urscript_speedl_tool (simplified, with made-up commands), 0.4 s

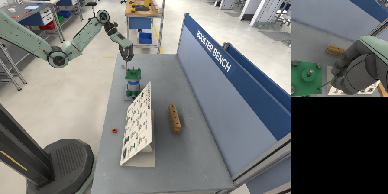R -104 465 871, 4 100 -2, 90 -5 -44, 7, tips 20 40 148, 31 62 150, 8 71 149, -13 51 68. Base. Camera 808, 3 68 73, 100 -4 0

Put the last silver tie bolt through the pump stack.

speedl(in_tool([-0.005, 0.002, 0.120, 0.03, 0.02, 0.00]), a=5)
rq_move(255)
set_thumb([0.000, 0.000, 0.000])
set_index([0.000, 0.000, 0.000])
set_middle([0.000, 0.000, 0.000])
set_ring([0.000, 0.000, 0.000])
set_base([0.000, 0.000, 0.000])
